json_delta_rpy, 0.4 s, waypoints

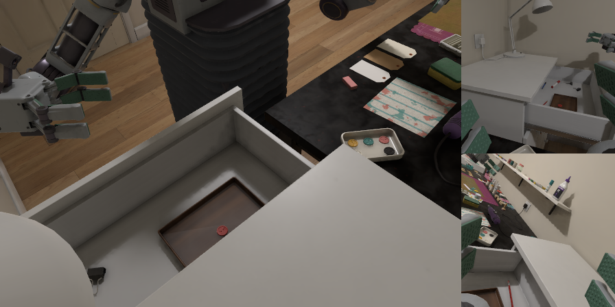R 408 -504 328, 61 79 -7, 77 -58 26, 112. L 539 134 318, 26 -96 -7, -90 -27 35, 112. Camera 881 -585 669, -55 36 -75, 63 77 -9

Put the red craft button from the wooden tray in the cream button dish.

{"right": {"position": {"x": 11.3, "y": 11.1, "z": -11.6}, "rotation": {"roll": -1.0, "pitch": 2.8, "yaw": -1.5}, "grip": 0.74}, "left": {"position": {"x": -0.5, "y": 0.1, "z": -0.3}}}
